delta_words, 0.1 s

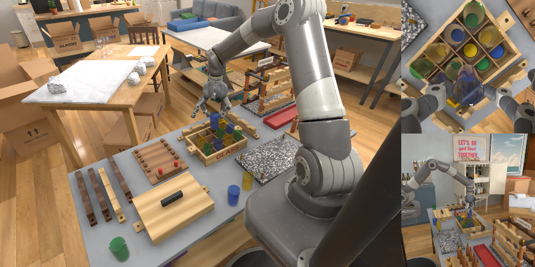R 51 593 911, -2 100 0, -98 -2 22, 42, tips 0 -34 175, 30 100 174, 0 31 178, -30 100 174. Base. Camera 784, -2 62 79, 100 3 0

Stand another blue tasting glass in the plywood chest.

R down 5 away 38 tipaway 1 close 15t500515496i500496502m500478493r500497501 B500500500
